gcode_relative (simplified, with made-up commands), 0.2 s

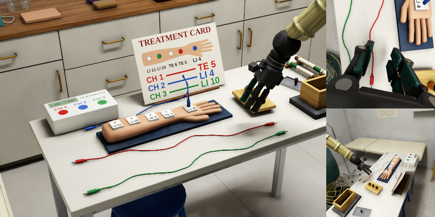R 674 -154 103, 33 30 -90, 69 -72 1, 39. Camera 24 1071 885, 56 -66 -51, -78 -63 -3

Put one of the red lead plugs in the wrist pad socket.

G91 G1 X-26.0 Y-22.6 Z-13.5 A-8.6 B9.4 C6.1 S39.1
